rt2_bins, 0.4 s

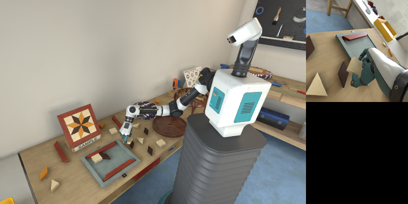R 461 -319 59, -1 0 -100, 51 86 0, 31, tips 15 15 110, 16 77 108, 6 45 63, -10 42 56, -22 42 51. Base. Camera 561 581 884, -25 -84 -48, -97 25 7

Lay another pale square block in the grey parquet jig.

0 174 139 127 128 128 70 213 128 128 128 128 128 128 128 128 128 128 128 128 128 128 128 128 128 128
